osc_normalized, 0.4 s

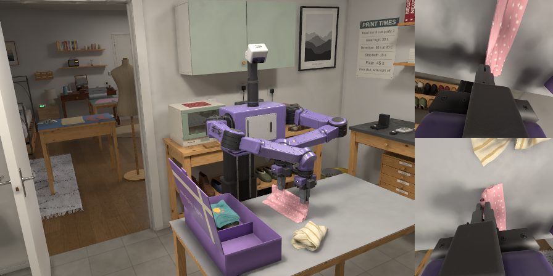R 488 -10 88, 0 0 -100, 3 -100 0, 8. L 320 -12 88, 0 0 -100, 6 -100 0, 2. Base. Camera 1524 -966 786, -87 40 -27, 43 90 -5

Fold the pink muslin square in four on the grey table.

[-0.003, -0.066, 0.231, 0.000, 0.000, 0.000, 0.91, -0.002, -0.068, 0.233, 0.000, 0.000, 0.000, 1.00, 0.000, 0.000, 0.000]
